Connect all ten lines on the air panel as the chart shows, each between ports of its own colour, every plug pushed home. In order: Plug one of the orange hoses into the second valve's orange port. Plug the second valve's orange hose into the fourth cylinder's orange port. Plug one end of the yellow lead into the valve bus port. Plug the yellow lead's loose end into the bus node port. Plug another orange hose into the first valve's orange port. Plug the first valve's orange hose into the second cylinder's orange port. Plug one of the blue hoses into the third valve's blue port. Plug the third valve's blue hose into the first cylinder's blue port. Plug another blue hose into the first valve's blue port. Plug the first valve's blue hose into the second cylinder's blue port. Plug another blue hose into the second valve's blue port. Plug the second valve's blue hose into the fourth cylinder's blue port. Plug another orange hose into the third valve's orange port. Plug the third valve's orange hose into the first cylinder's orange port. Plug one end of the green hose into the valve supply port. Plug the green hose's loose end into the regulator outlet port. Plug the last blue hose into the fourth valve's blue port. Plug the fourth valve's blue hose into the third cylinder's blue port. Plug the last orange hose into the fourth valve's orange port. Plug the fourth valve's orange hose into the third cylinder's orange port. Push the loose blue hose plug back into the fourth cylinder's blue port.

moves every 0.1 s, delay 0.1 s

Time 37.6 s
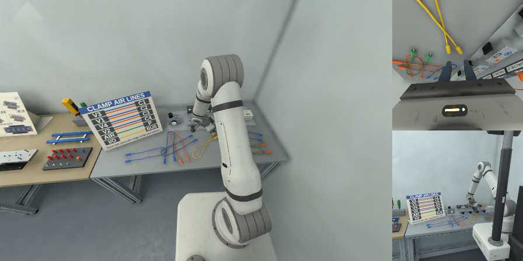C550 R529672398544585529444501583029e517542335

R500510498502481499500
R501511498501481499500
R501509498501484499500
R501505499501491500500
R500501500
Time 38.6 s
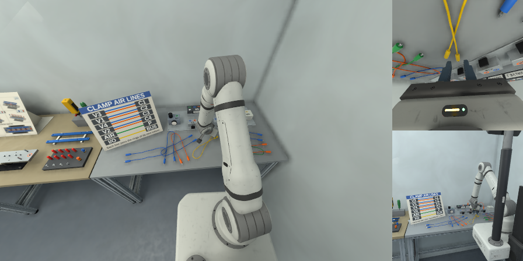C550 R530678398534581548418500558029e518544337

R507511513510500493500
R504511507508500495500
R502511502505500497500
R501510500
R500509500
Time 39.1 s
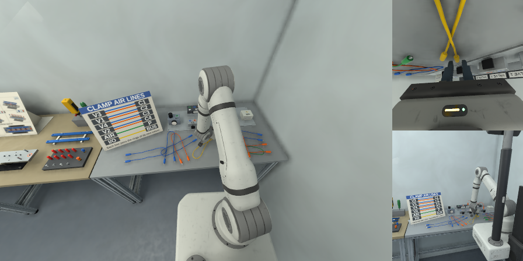C550 R533684403542569559418500557020e515554345

R500505500
hold
hold
R500500500500500500480
R500500500
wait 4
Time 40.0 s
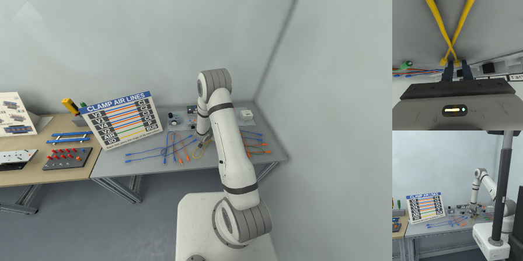C550 R533687403542568560418500557020e515556346

hold
hold
hold
hold
hold
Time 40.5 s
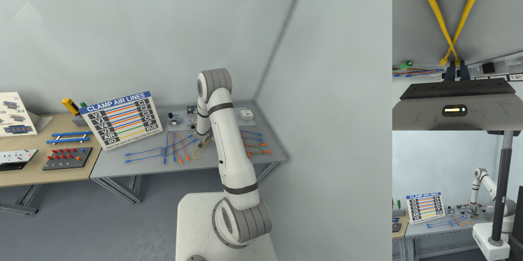C550 R533687403542568560418500557012e515556346

hold
R500485500499502501500
R500471500497505502500
R500463500494510504500
R499464501492514506500
R497465503492515508500
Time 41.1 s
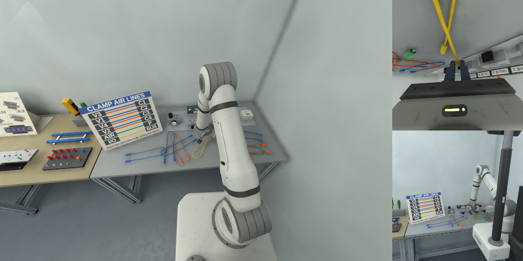C550 R533677403544572554423500564012e516547340

R496465502493516509500
R496465502493516509500
R495465502493516509500
R495465502494517509500
R495464502495517509500
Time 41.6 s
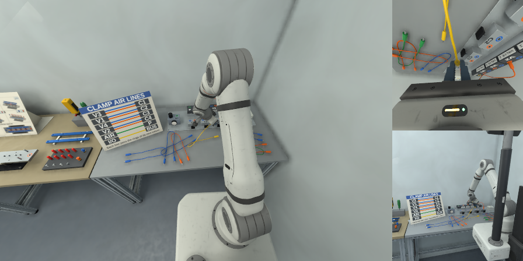C550 R531658405544584530444500583012e520536329

R494464502495517509500
R494463502496517509500
R494463502497518509500
R495463502497518509500
R495463502498517509500
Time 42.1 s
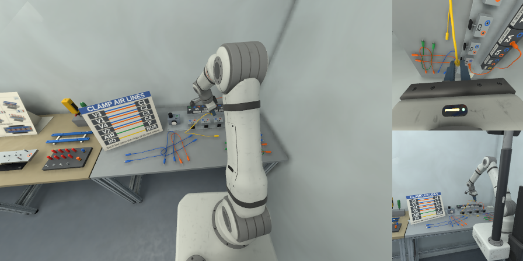C550 R528639406536593511473499596012e524532324

R495463502499517509500
R495462502499518508500
R495462502499518508500
R495462502500518508500
R495462501501519507500
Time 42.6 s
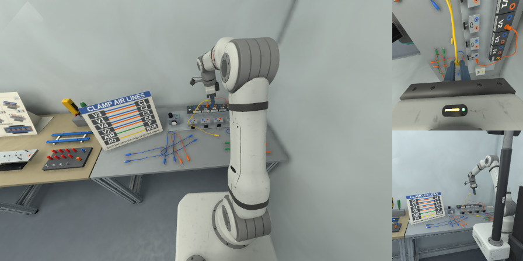C550 R525619407522597499505500600012e527530321

R495461500501519506500
R495461500502518506500
R496461499502518506500
R496460498502519506500
R495460497502519505500
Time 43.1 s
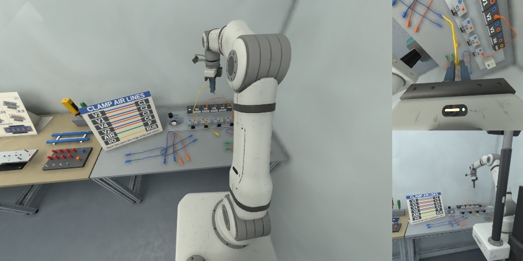C550 R522598407510599496538500592012e530527318

R495461496502519504500
R496461494503519504500
R497461491503519503500
R498463484502519503500
R498467478502519502500
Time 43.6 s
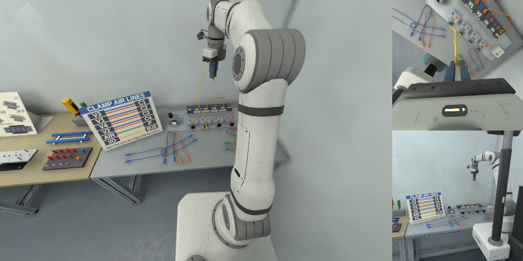C550 R520579405502600499565500576012e531524312

R499473471502519502500
R499479465502520501500
R499486462501520501500
R499492460500519501500
R499498460500519501500
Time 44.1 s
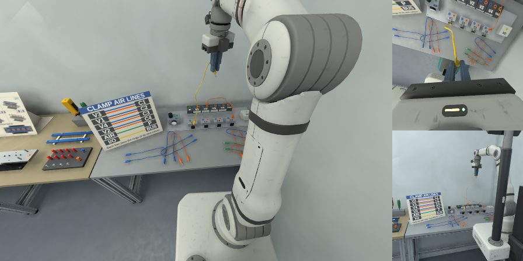C550 R520564389499600503590499544012e533517295

R500503460500520500500
R500509461499520500500
R499516463499519500500
R500524469498519500500
R501530477498519500500
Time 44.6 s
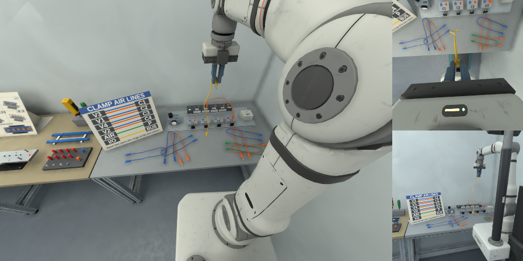C550 R519568368500600503600500509012e535513274

R505534491497519501500
R508535504497519501500
R512532517497520501500
R514527526497520501500
R516522531496519501500
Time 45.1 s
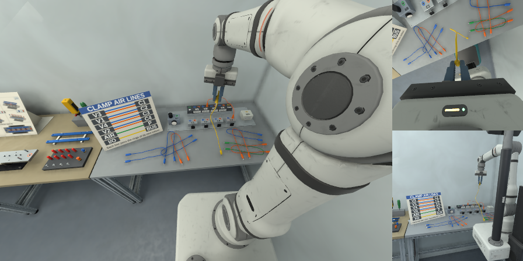C550 R522585365499600498597500474012e536514275

R517519532496518502500
R516517533496519502500
R516516533496519503500
R516516533496518503500
R516516533496518504500
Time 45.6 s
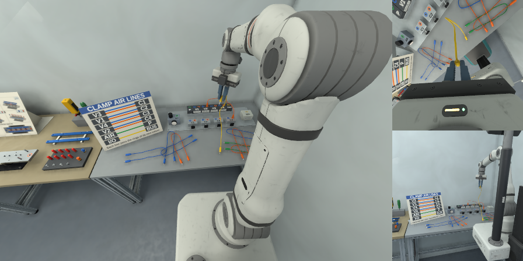C550 R531595382494599491581500442012e536517296

R515515532496519504500
R514514529496517505500
R509509518498511503500
R504503507
hold
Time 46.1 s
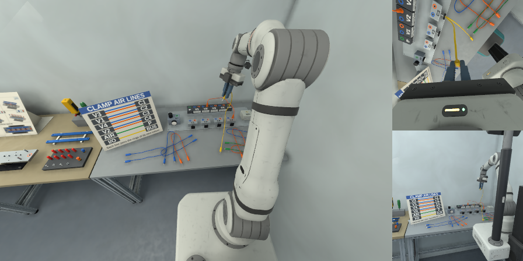C550 R538603397483598487561500421012e540525313

hold
hold
hold
hold
hold
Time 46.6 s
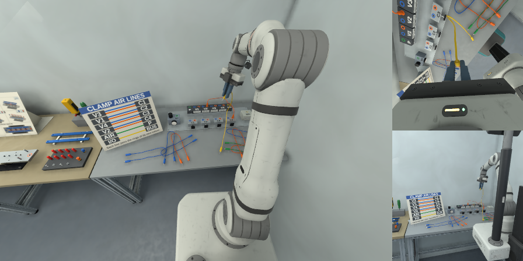C550 R538603397484598487560500420012e541525314

hold
hold
hold
hold
R508511520504496495500
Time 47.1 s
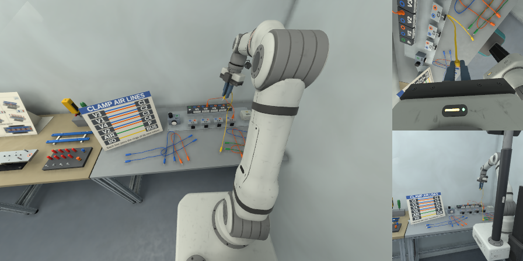C550 R538603397484598487561500420012e541525314

R516522540509493489500
R520528550511491487500
R521526549512491487500
R521525547513491487500
R521527549514492487500
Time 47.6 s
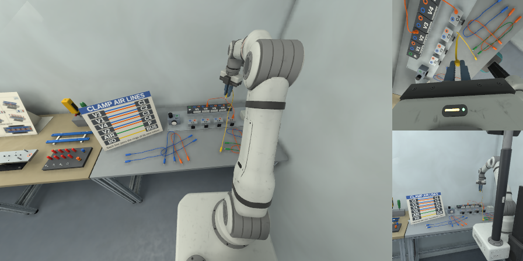C550 R545612413498600498568500427012e540532325

R521528549514491487500
R520527548514491488500
R520527548515491489500
R520529548515491489500
R520530547515491490500
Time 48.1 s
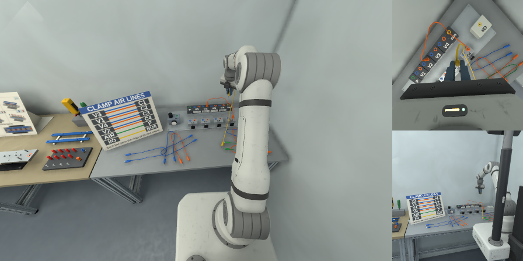C550 R555626439518596522579500439012e540542338

R519531544515491490500
R517532539515492491500
R514534533514493492500
R509532524511494495500
R505529515507496497500
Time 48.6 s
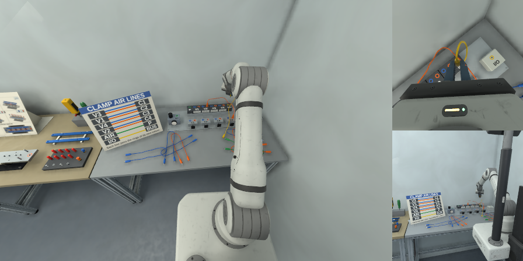C550 R565645463528581551588499452012e543556349

R503524509
R502520506
R502512503
hold
hold
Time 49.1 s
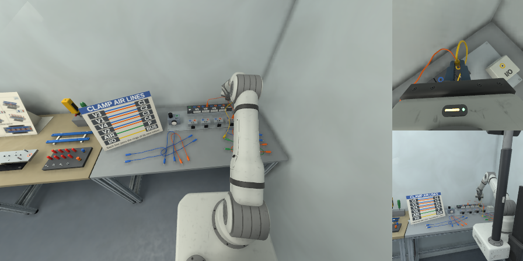C550 R567657468529577557589500455012e544564354

hold
R496500501502500499500
R494501501503500498500
R495512501
R498523500
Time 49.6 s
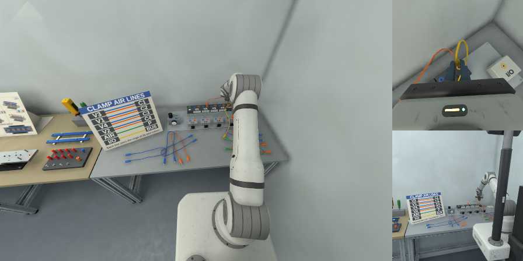C550 R566657468530575559589500455012e543564354

R500525500
R501516500
R504507500
R509502500
R511500499
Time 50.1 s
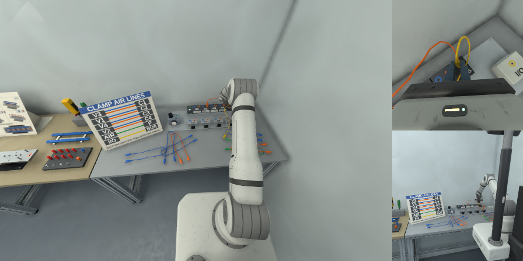C550 R566666468530575559589500455012e543569357

R511500499
R510500499
R509500500
R501499500
R493498500
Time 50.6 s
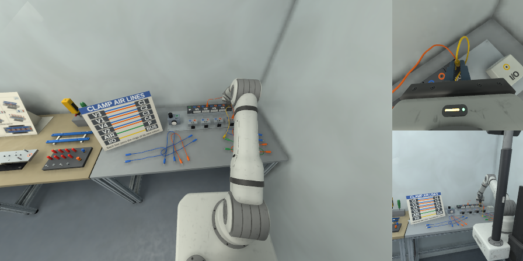C550 R571666468530575559589500455012e546569357

R487497500
R487498500
R492499500
hold
hold
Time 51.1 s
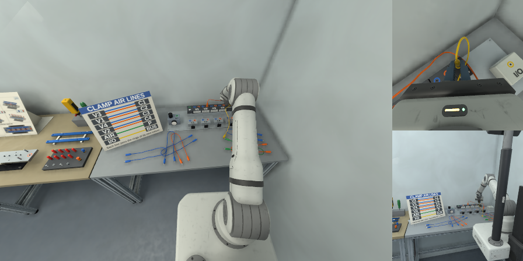C550 R567666468530575559589500455012e544569357

hold
R500499500
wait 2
R501502500500500501500
R501505500
R501508500
R500511500
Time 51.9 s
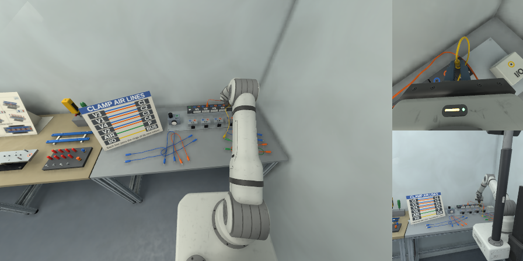C550 R567666468529575559589500455012e544569357

R500515501
R500517501
R500516501
R500517501
R500510500
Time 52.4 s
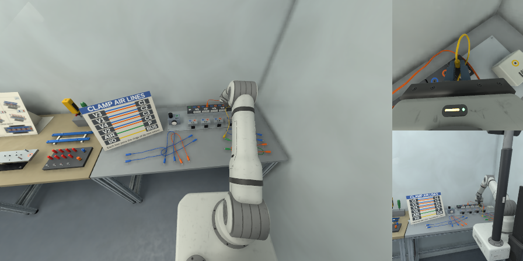C549 R567670469530574560589500455012e544572359

R500501500
R500497500
R500496500
hold
hold
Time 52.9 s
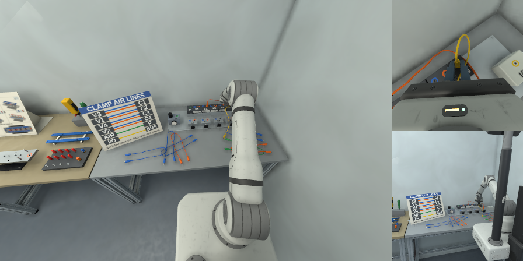C550 R567670468529575559589500455012e544571358

R500498499
R500499499500500499510
hold
R500499499500500500500
hold
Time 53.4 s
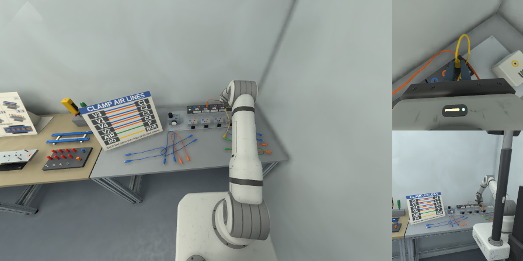C550 R567670468530575559589500455018e544571358

R499499499
R495488491
R491475482499500500507
R487466472496500502500
R486467465491501505500
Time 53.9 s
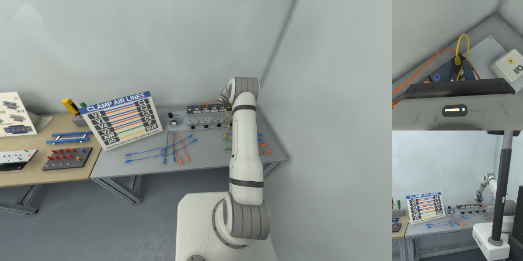C550 R565664465529576559590500455029e543565355

R486476458487502507500
R487487453485502508500
R490498453483501508500
R493505456483501509500
R494511460483501509500
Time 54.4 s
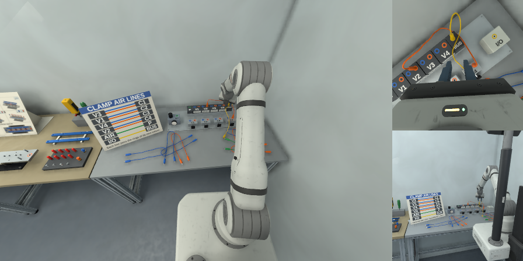C550 R559654443521589540588500453029e542548343

R495513463483501509500
R496514466482500510500
R497514468482500510500
R498514470483500510500
R498513472483501509500
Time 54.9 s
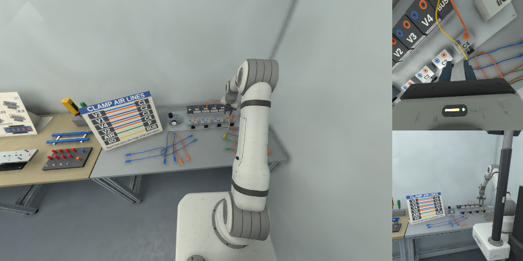C550 R556660424506599511588500452029e545547342

R497513473483501509500
R497514474483500509500
R498514476484500510500
R498514477484500510500
R498515479484500509500
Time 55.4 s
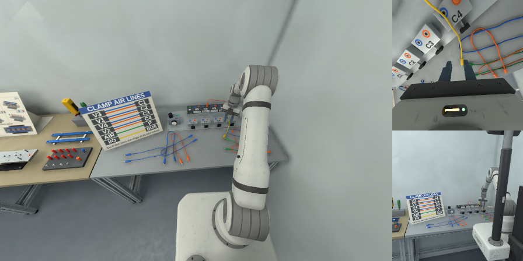C550 R555667410489598481587500451029e549554347

R498517481483501509500
R499521487483501509500
R500522493485500508500
R500515498491500505500
R500505499
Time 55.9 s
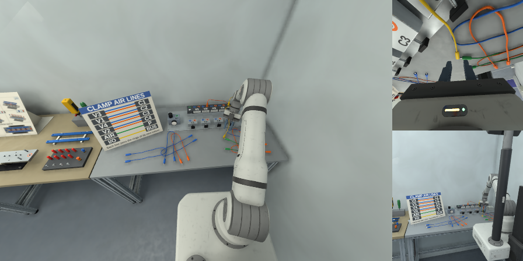C550 R554676402474585454587500451029e555570356

hold
R500499500500500500500
hold
R500500500
R499500498499500501500
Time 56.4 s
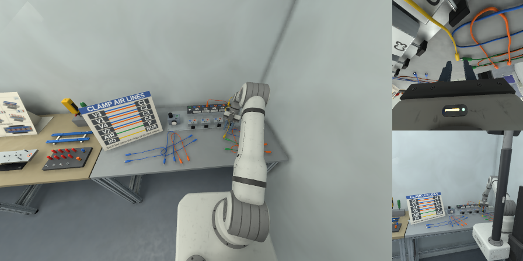C550 R554678402473583451587500451029e555573357

R496505493496500503500
R493510488492500504500
R492512488491500505500
R493512490492500505500
R497512494495500503500
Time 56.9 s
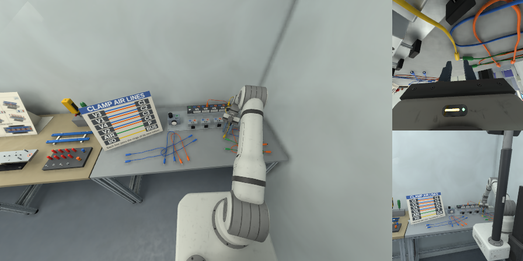C550 R552681398468577444587500451029e556578359

R499512497497500502500
R499510499498500501500
R500508500
hold
R500502499
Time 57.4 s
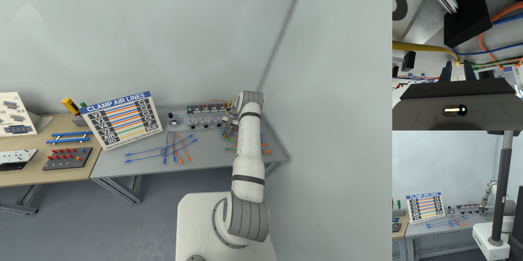C550 R551687397466572439587500451029e556585361

R500500500500500500471
hold
hold
hold
hold
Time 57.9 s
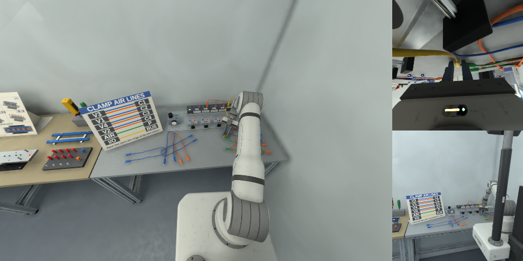C550 R551687397466572439587500451018e556585361

hold
hold
hold
R500485503502499499500
R501469506505498498500
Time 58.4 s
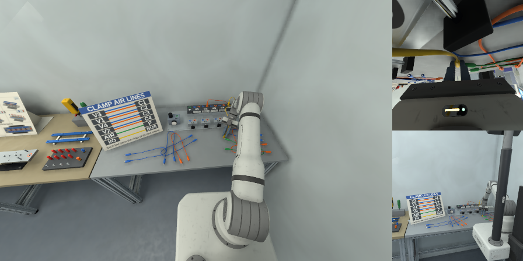C550 R551687397466572439587500451012e556585361

R503457509510496495500
R506454511513494493500
R509454513515493492500
R512455515516493492500
R515457517517493493500
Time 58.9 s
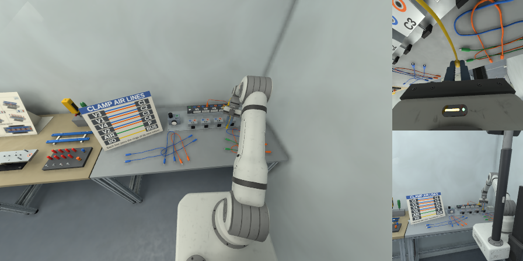C550 R553667402478585452591500458012e553565353

R517459518517493493500
R520461518517493493500
R521461519517493494500
R522463520517493495500
R523465521517493495500
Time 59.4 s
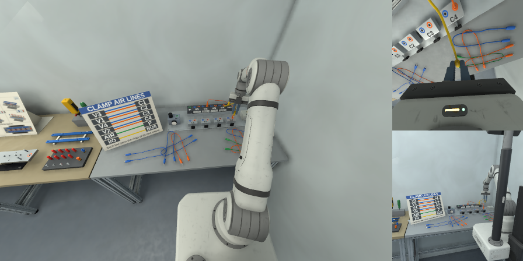C550 R564643413494598482596500471012e551547341

R526469523517493495500
R529474525518493495500
R531482528518493496500
R532490530518493497500
R533500530518493497500
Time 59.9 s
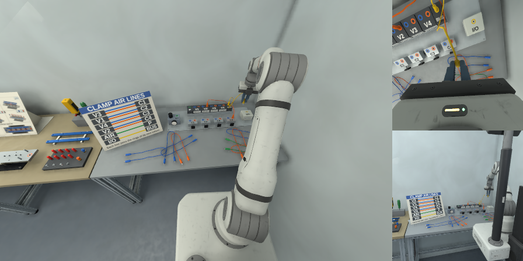C550 R578630426502599513599500484012e554540333

R533508529519493497500
R531516528519493498500
R529523527518493499500
R526528525518493500500
R522531522518493500500
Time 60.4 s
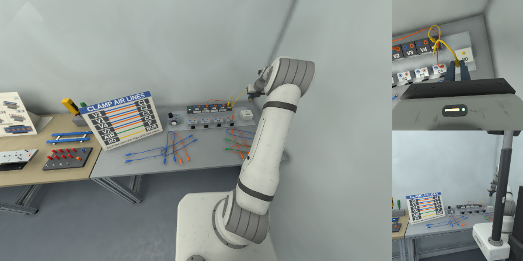C550 R595637441501589545600500497012e562544335

R516531516516494500500
R510531510514495500500
R505529506512496500500
R503527504510496500500
R502526503508497500500
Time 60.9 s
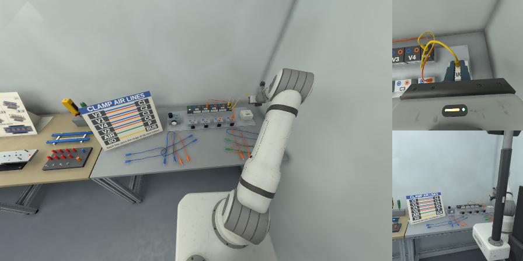C550 R601651448496576565600500507012e571553340

R501526503505498501500
R500524502503499501500
R499520503
R499512501
hold
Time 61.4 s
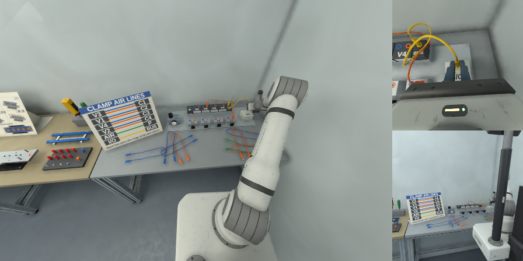C550 R601665450493570571600500510012e574561344

hold
hold
R499503501502500500500
R499506502504500500500
R499506501
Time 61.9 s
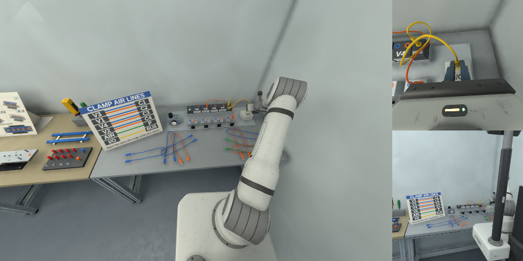C550 R601666450493569572600500510012e575562345

R500504500502500500500
R500504500
R500507500
R500510500
R500512500
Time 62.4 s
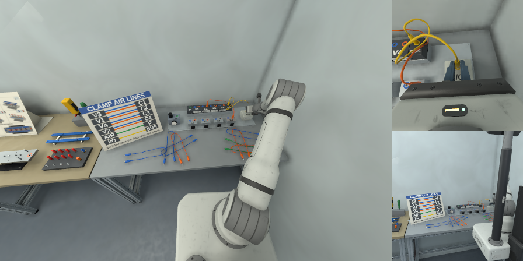C550 R601669450493567574600500510012e575565346

R500515500
R500515500
R500516501
hold
R500505500
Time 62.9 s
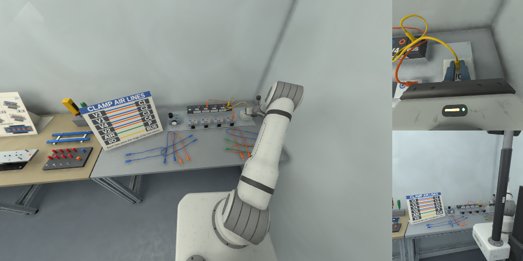C549 R601672451493565575600500510012e576567348

R500498500
R500496500
R500496499499500500500
hold
R500496499
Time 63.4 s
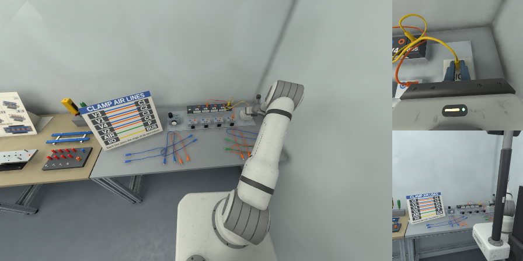C550 R601672450493568573600500510012e576566346

hold
R500497499
R500499499501500500510
hold
hold
hold
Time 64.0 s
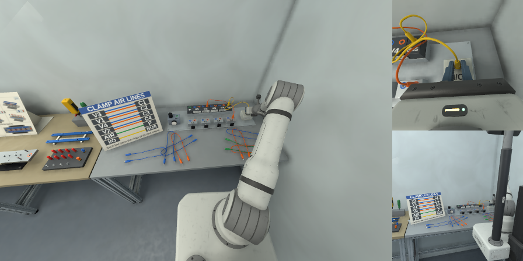C550 R601671450493567574600500510021e576567347

R500499498
R501488487
R501476475499500500507
R495469464494499499500
R487471458489497499500
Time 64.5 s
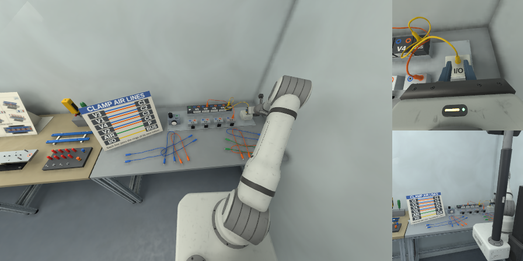C550 R601665443493568573600500510029e575560343

R474479457486496499500
R464488458485496498500
R456495461484496498500
R452499463484496498500
R451502465485496497500
